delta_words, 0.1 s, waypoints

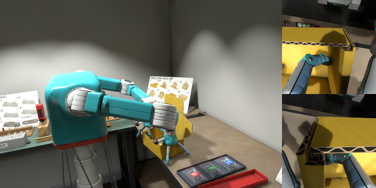R 105 631 1070, -2 100 10, 28 -9 96, 126, tips 0 -94 109, -7 0 111, 0 55 124, -94 0 109. L 17 599 1221, 4 100 -9, -95 7 32, 126, tips 0 91 112, 2 0 117, 0 -100 105, -95 0 110. Base. Camera 1461, -2 26 97, 100 8 0

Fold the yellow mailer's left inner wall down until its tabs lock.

R left 1 down 14 near 7 tipnear 1 tipleft 1 close 5t500500500i498500498m500490501r501500500 L right 5 down 6 near 3 tipnear 3 tipright 2t500500500i490500492m500500500r500500500 B500500499
